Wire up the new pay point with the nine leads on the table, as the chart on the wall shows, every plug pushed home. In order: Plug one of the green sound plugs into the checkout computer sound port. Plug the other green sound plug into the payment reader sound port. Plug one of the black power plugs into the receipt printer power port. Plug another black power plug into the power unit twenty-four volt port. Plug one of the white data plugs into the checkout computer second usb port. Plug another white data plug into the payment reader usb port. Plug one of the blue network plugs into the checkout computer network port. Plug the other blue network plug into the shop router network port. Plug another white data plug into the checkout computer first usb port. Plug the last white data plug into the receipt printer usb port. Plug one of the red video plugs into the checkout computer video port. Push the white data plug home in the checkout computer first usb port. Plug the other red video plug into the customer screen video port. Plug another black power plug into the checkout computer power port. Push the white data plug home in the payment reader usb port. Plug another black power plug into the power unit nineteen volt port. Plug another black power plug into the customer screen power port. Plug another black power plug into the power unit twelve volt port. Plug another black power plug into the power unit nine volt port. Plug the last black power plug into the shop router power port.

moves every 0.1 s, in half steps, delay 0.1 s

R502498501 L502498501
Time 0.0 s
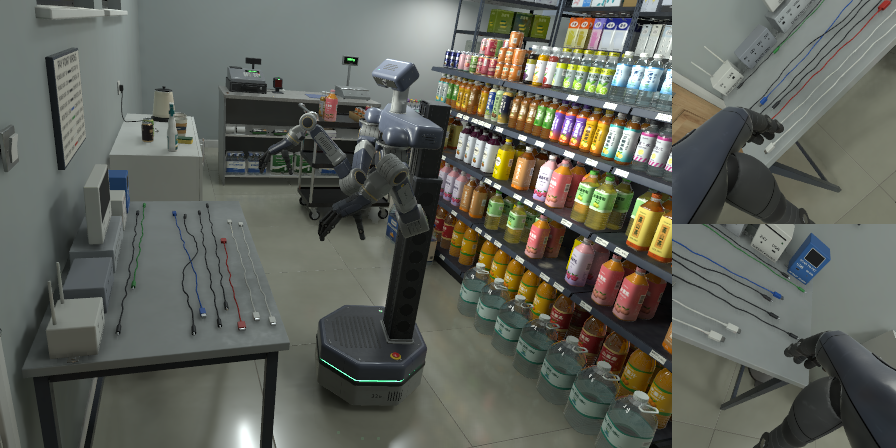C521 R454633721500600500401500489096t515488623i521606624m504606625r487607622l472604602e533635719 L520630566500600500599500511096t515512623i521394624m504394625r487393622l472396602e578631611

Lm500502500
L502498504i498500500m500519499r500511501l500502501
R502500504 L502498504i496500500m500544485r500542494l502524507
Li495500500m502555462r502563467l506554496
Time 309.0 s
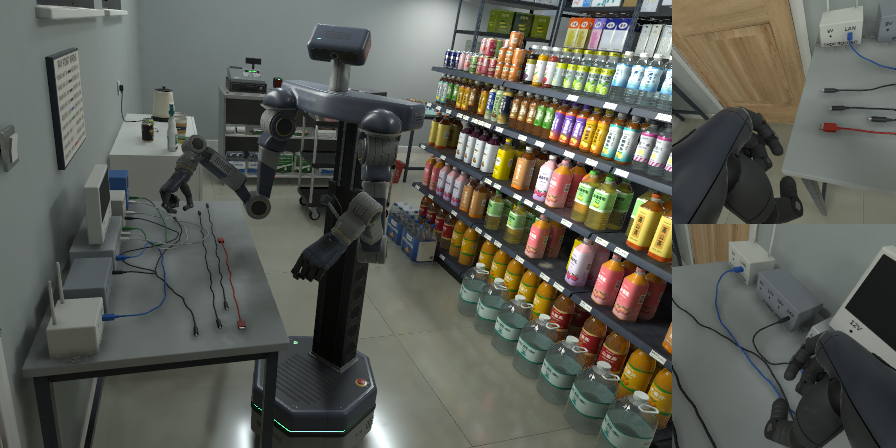C521 R394644605527594480440500420012t518528606i518566608m507543574r490540566l478540560e447648656 L504645525472594520559500580014t517473607i517432608m506456574r490460566l478461559e552648590

B496512541
B497511535
B498509529
B498507523
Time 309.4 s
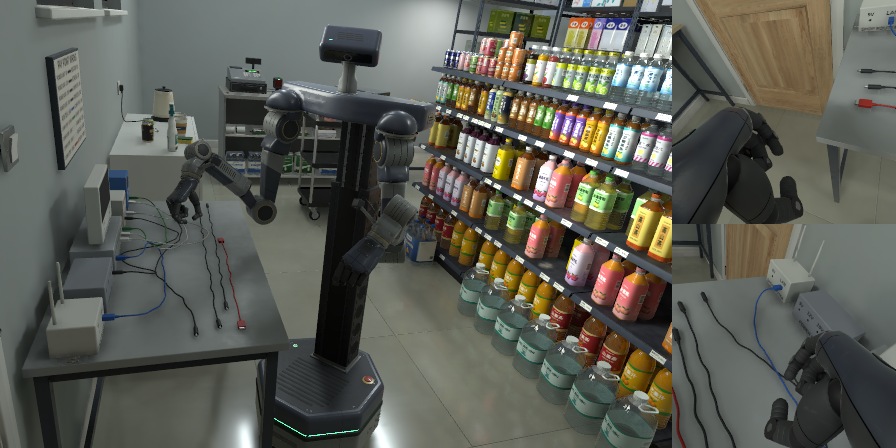C521 R406644590530594483450500413012t518528606i518566608m507543574r490540566l478540560e452648647 L524645523470594517549500587014t517473607i517432608m506456574r490460566l478461559e564648593

B498505516
B499503509
hold
hold
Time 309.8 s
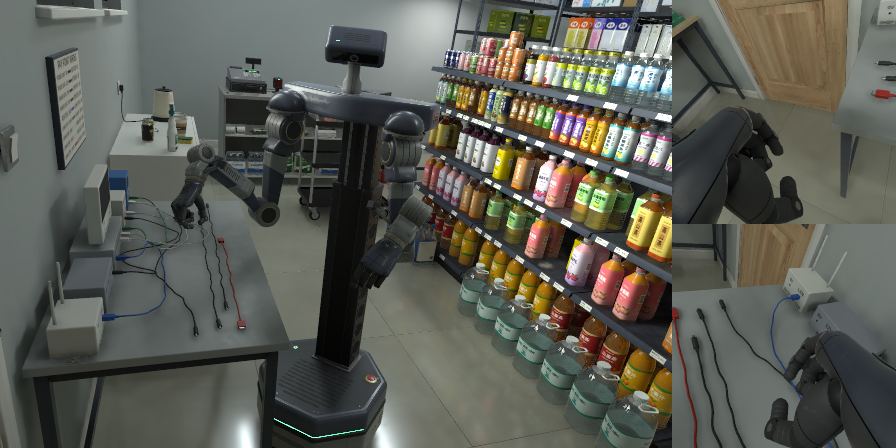C521 R411644584530594484454500411012t518528606i518566608m507543574r490540566l478540560e453648645 L532645523469594516545500589014t517473607i517432608m506456574r490460566l478461559e567648594

hold
hold
hold
R527516470500512500500t499497501i499502500
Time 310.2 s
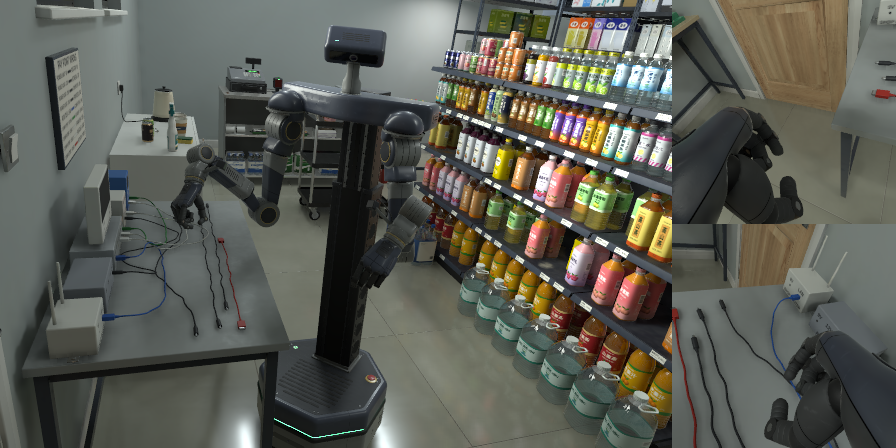C521 R410644584530594484454500411012t518528606i518566608m507543574r490540566l478540560e453648645 L531645523469594516546500589014t517473607i517432608m506456574r490460566l478461559e567648594

R552534439500524500500t499496501i499503500
R561540428500530500500
R563538427497530500500t500498500i500502500
R563536427497530500500
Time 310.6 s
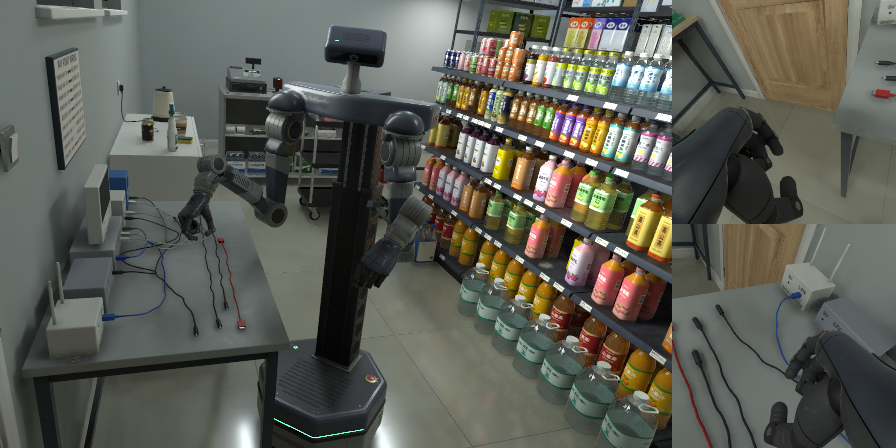C521 R420651572528594480439501421017t517524607i517569608m507543574r490540566l478540560e462650651 L531645523469594516546500589014t517473607i517432608m506456574r490460566l478461559e567648594

R563536427497530500500
R561534426500530500500
R561534426500530500500
R561534426497530500500
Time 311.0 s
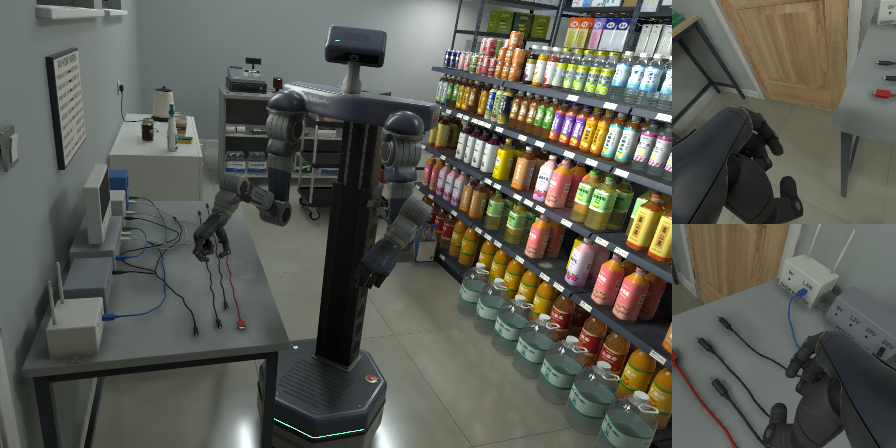C521 R433659555522594474423501436018t517524607i517570608m507543574r490540566l478540560e462650650 L531645523469594516546500589014t517473607i517432608m506456574r490460566l478461559e567648594

R561536428497528500500
R560538430498528499500
R557542430498530499500
R556548432498530499500
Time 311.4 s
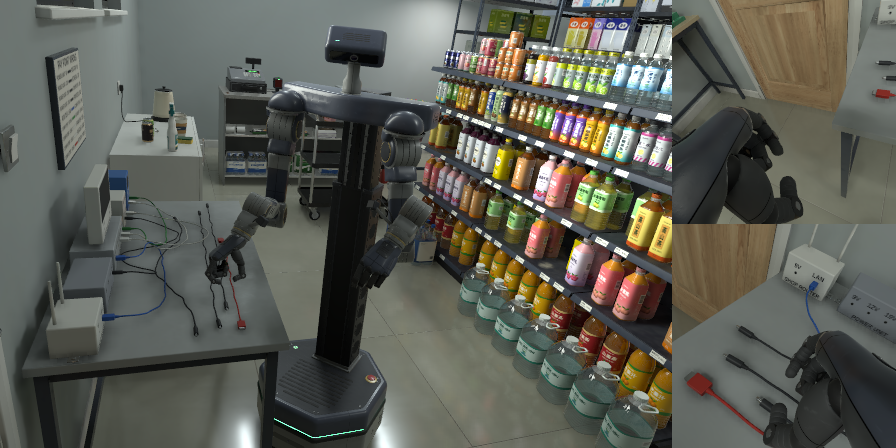C521 R447667538516594469411500454018t517524607i517570608m507543574r490540566l478540560e462648639 L531645523469594516546500589014t517473607i517432608m506456574r490460566l478461559e567648594

R552546439498528499500
R531526463497518500500
R510506490
hold
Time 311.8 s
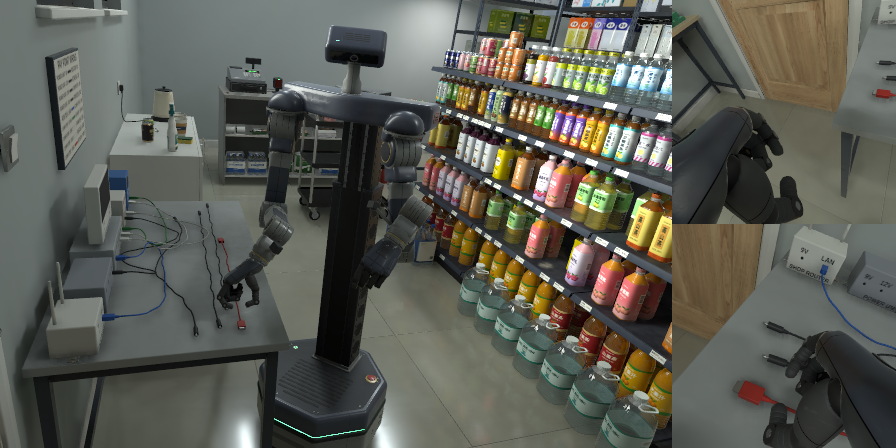C521 R455675527510593466405499470018t517524607i517570608m507543574r490540566l478540560e463645630 L532645522469594516546500589014t517473607i517432608m506456574r490460566l478461559e567648594

hold
hold
hold
R505520486501500498500
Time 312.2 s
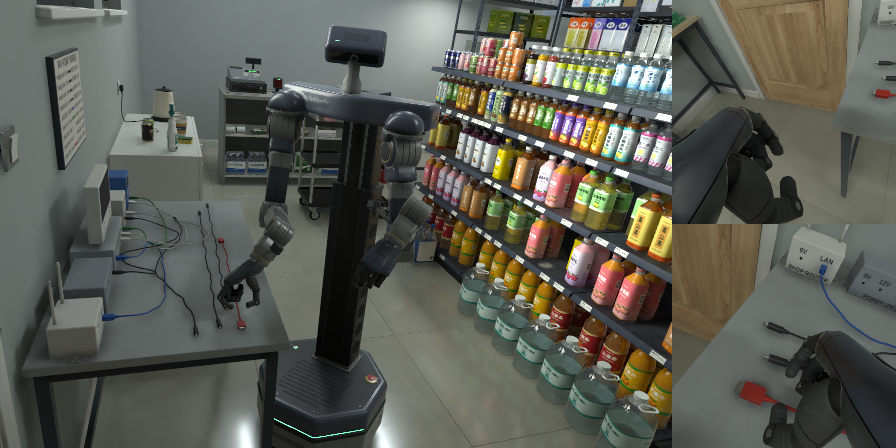C521 R455675527511593465405499469018t517524607i517570608m507543574r490540566l478540560e463645630 L532645523469594516546500589014t517473607i517432608m506456574r490460566l478461559e567648594

R510538473
R509540477
R505536489500498500500
R501528498
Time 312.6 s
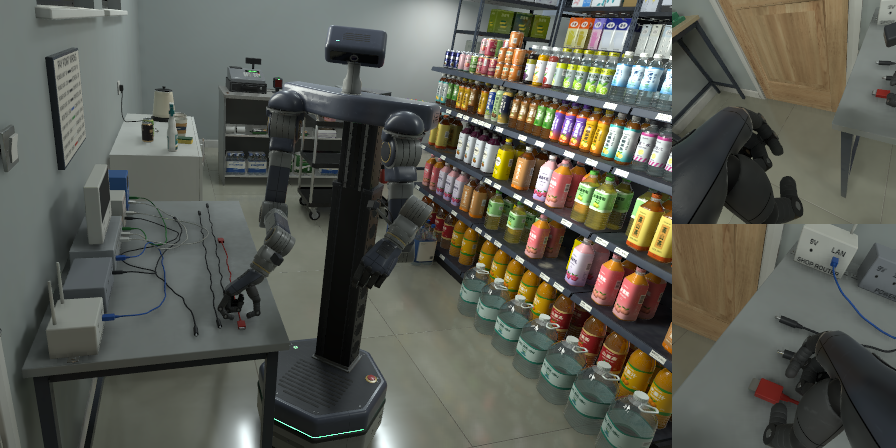C521 R457683522511593466405500469018t517524607i517570608m507543574r490540566l478540560e464644626 L532645522469594516546500589014t517473607i517432608m506456574r490460566l478461559e567648594

R500520503
R499518504
Rt500504501i500495501
Ri500496501
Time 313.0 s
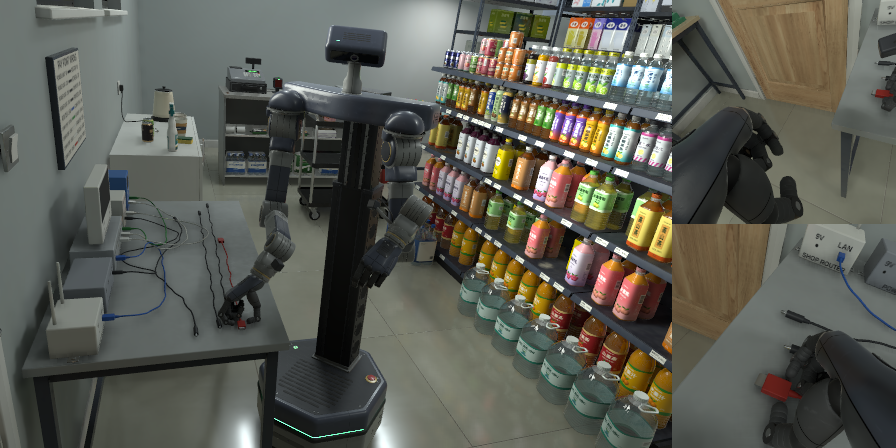C521 R457685522511593465405500468017t518524605i517570607m507543574r490540566l478540560e464644626 L532645523469594515546500589014t517473607i517432608m506456574r490460566l478461559e567648594

Ri500496501
Rt499503501i500496501
Ri500496501
Rt499503501i500496501
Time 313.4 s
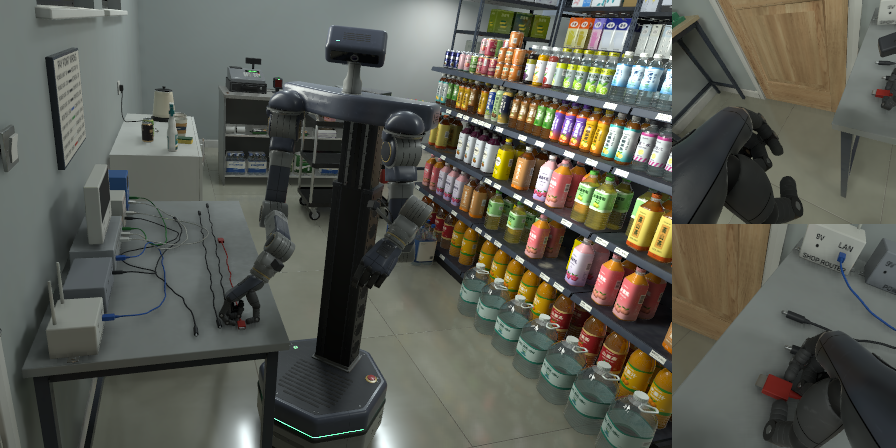C521 R457685522511593465405500469011t518528606i518564607m507543574r490540566l478540560e464644626 L532645523469594516546500589014t517473607i517432608m506456574r490460566l478461559e567648594

Rt499503501i500496501
Rt499504501i500496501
Rt499499500i500499500
Rt500506498i501494497m500500498r500500499l501500499
Rt501514494i503487493m500500497r500500497l501500497
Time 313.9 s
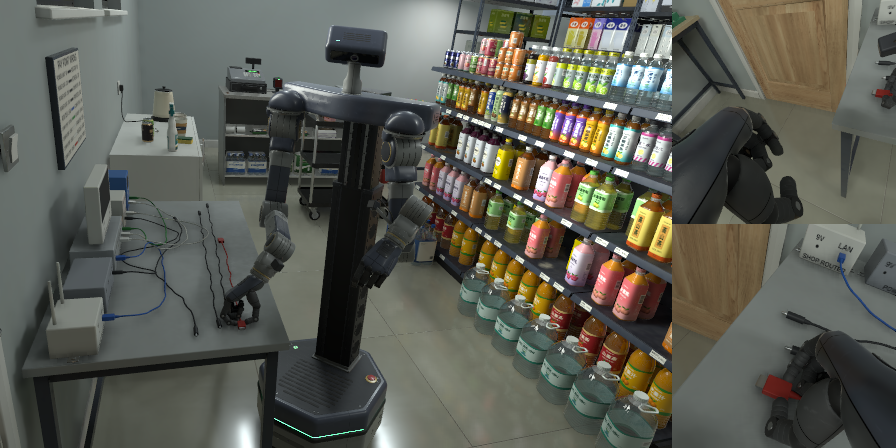C521 R457685521511593465405500469008t518529606i518561607m507543574r490540566l478540559e464644626 L532645523469594516546500589014t517473607i517432608m506456574r490460566l478461559e567648594

Rt501519492i503483491m500500497
R500512507m500500497r500500497
R498504506t500519491i502481489m500500497r500500497l501500498
R499490504m500500497l501501498
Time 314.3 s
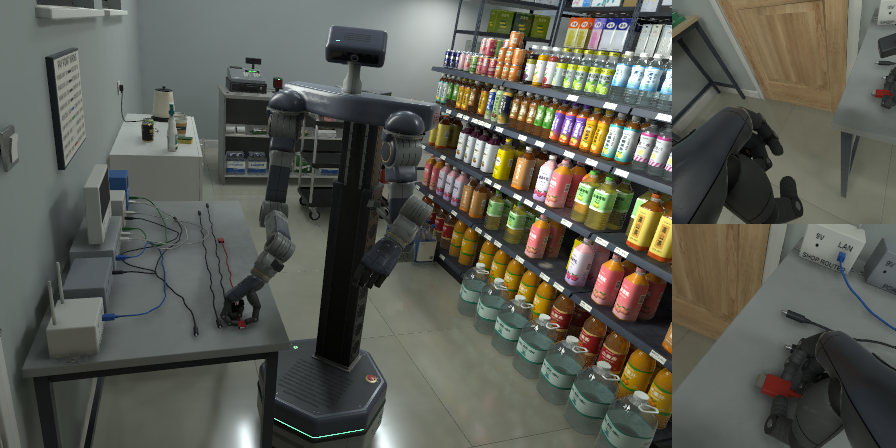C521 R457685522511593466405500469006t519531606i521561608m507543570r490540562l479540557e464644626 L532645523469594516546500589014t517473607i517432608m506456574r490460566l478461559e567648594

R499472504m500500497r500500497l500501498
R499452504t501517490i503482489m500500497r500500497l500500498
R498442503t501513493i503486492m500500497l500500498
R499452502t500508496i502490495m500500497r500501497l500501498
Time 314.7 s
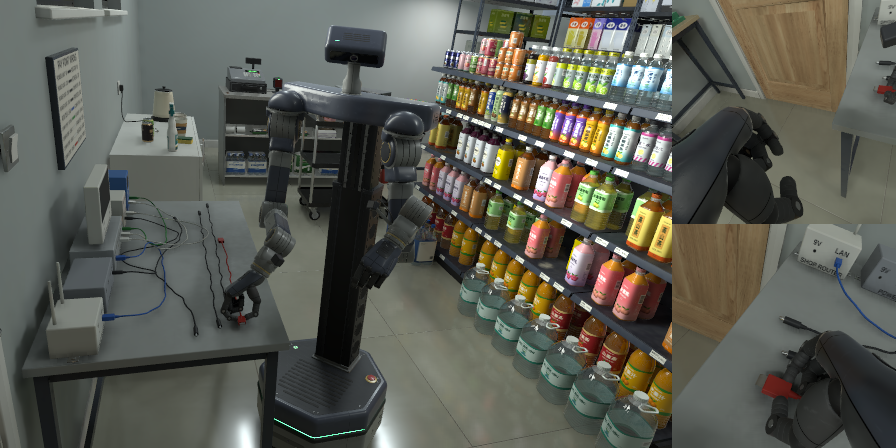C521 R457678522511593466405500469006t519531607i518561608m507543567r490540559l479540554e464643625 L532645522469594516546500589014t517473607i517432608m506456574r490460566l478461559e567648594

R499476502m500500497l500501498
Rm500501498l500501498
Rr499501499
hold
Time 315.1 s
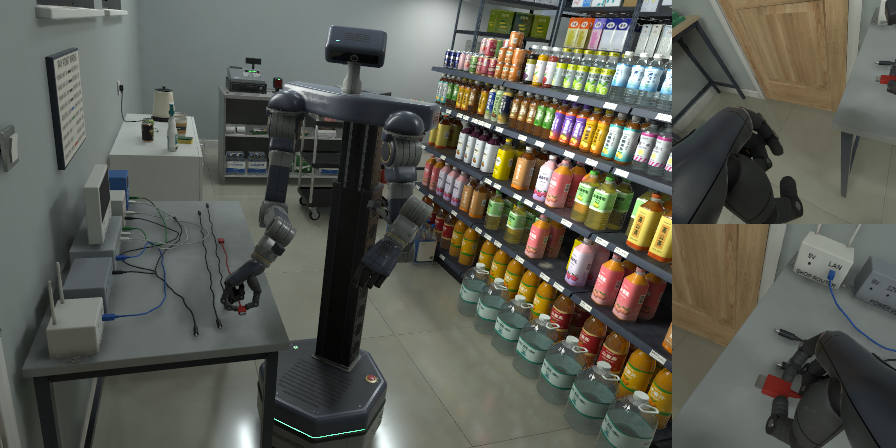C521 R457673522511593466405500469007t519531607i519562608m507544563r490541556l478541551e464643624 L532645522469594516546500589014t517473607i517432608m506456574r490460566l478461559e567648594

R484488518500508500500
R458470544500524500500m500501499r500502500
R439464564502534501500
R431468571502536501500t500509495i501489494
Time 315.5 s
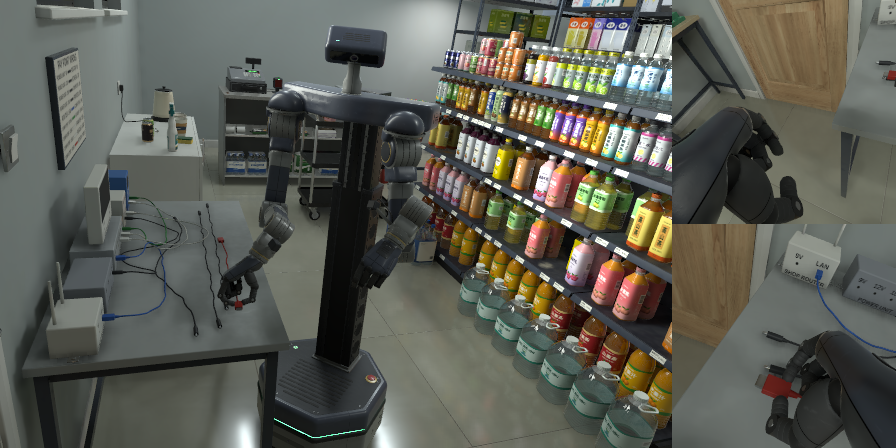C521 R451669528507593465402500480007t519531607i519562608m507545563r490542556l478542551e463644627 L532645522469594516546500589014t517473607i517432608m506456574r490460566l478461559e567648594

R430478573502536501500t501511495i502487493
R429488575500538500500t501513493i503486491
R427496573500538503500t501515492i504484490
R426498575500538503500t501517491i502482489
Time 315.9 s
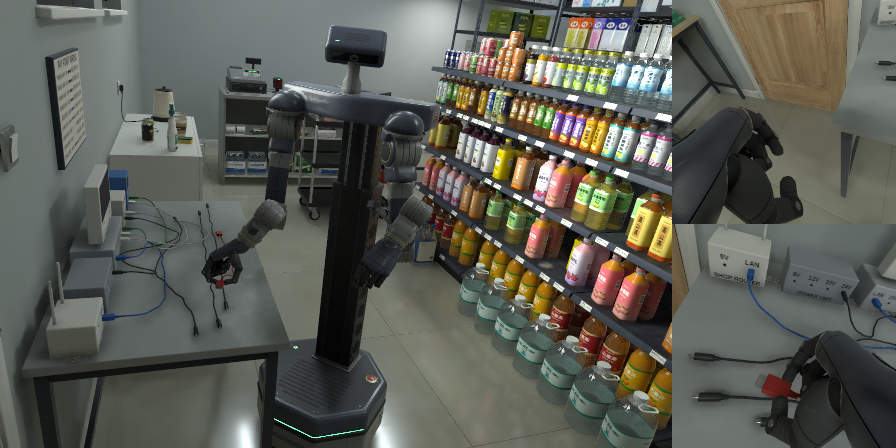C521 R435665544497594465400500508007t519531606i520561608m507545562r490543556l478542551e462647634 L532645523469594516546500589014t517473607i517432608m506456574r490460566l478461559e567648594

R427500573502536501500t501519490i503481488
R427500573502536501500t500515492i503484491r500500499
R426500575502538501500t500512493i503487492
R427500573502538501500t499508496i500491495r500501499
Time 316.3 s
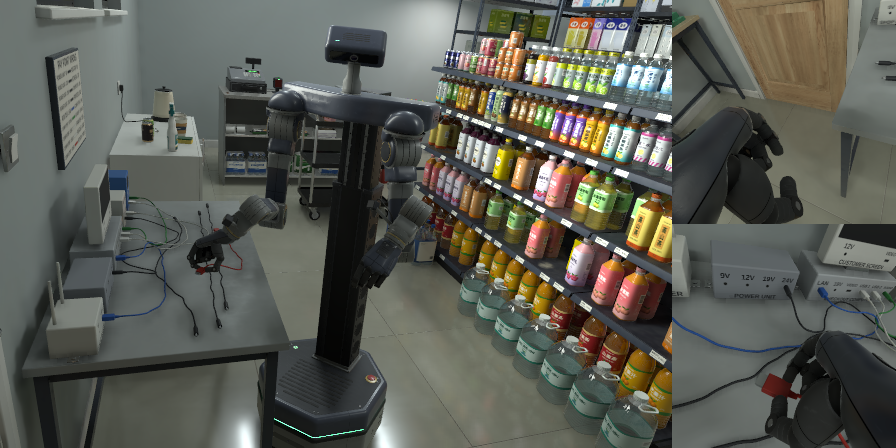C521 R419665560487594468406499535007t519531607i522561608m507545562r490543556l478542551e462648639 L531645523469594516546500589014t517473607i517432608m506456574r490460566l478461559e567648594

R427500573500538503500t500508496i497491494
R430500573500538503500
R429500572502538501500t501508496
R427500573502538501500
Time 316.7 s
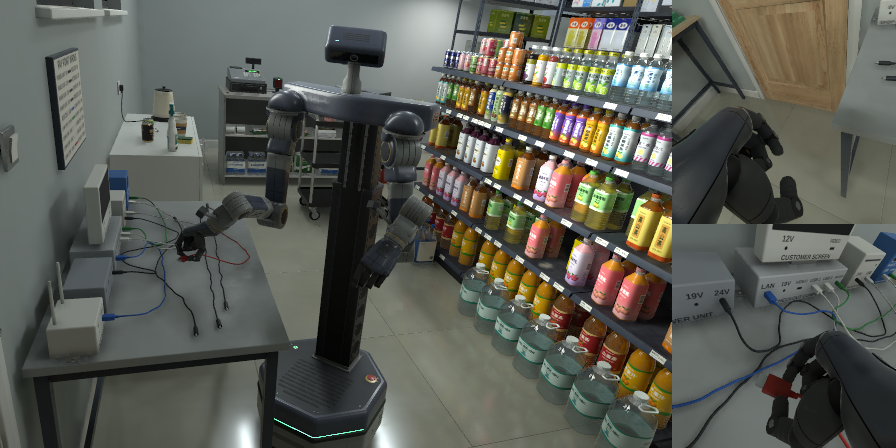C521 R403665576477594473420498560007t518531607i518562608m507545562r490544555l478542551e461649641 L531645523469594516546500589014t517473607i517432608m506456574r490460566l478461559e567648594

R427498573499536502500
R429498572499536502500
R427500571502536501500
R427502571502536501500
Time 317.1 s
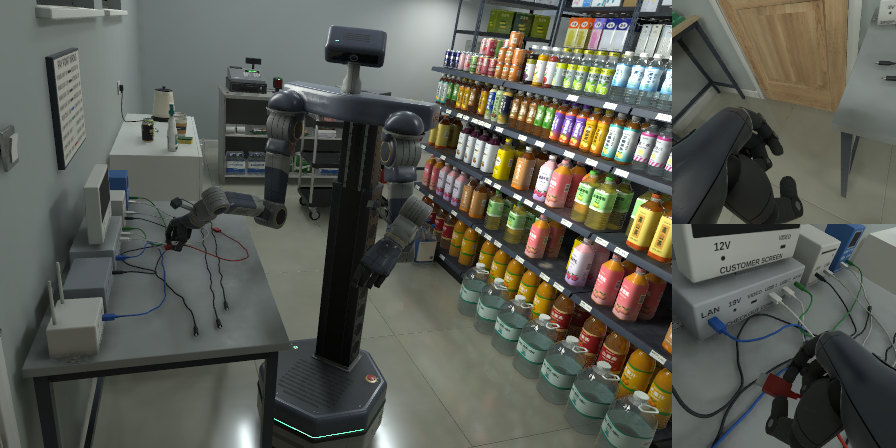C521 R386665592470594481440497580007t519531607i518562608m507545562r490544555l478542551e458648639 L531645523469594516546500589014t517473607i517432608m506456574r490460566l478461559e567648594

R431508569500536503500
R433514565500536503500t500509495i502489494
R439524550502536501500
R452538529502536501500
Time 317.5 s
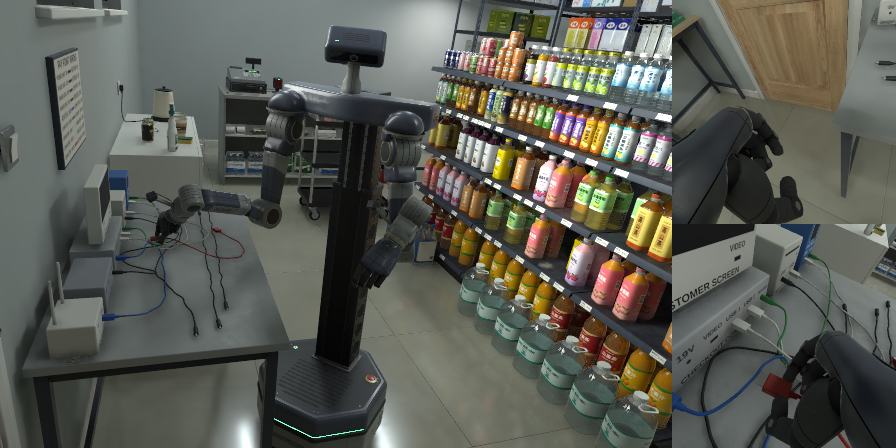C521 R371668606466593490464497593007t519531607i518562608m507545562r490544555l478542551e453646635 L531645523469594516546500589014t517473607i517432608m506456574r490460566l478461559e567648594

R470536511500528503500t501511494i503488493
R488516503t501513493i503486492
Rt500512494
R502498501500500500500t500508496i500490495
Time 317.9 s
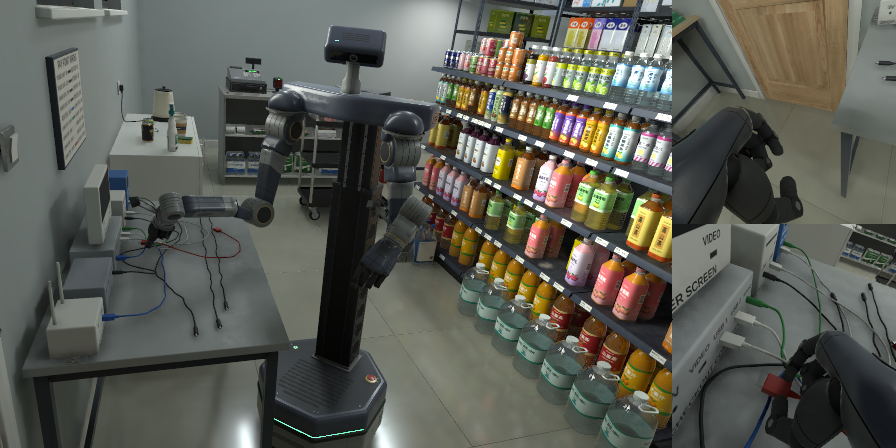C521 R365674609464593496479496598007t519531606i519561608m507545562r490544555l478542551e450644631 L531645522469594516546500589014t517473607i517432608m506456574r490460566l478461559e567648594

hold
hold
hold
R477502494498494499500
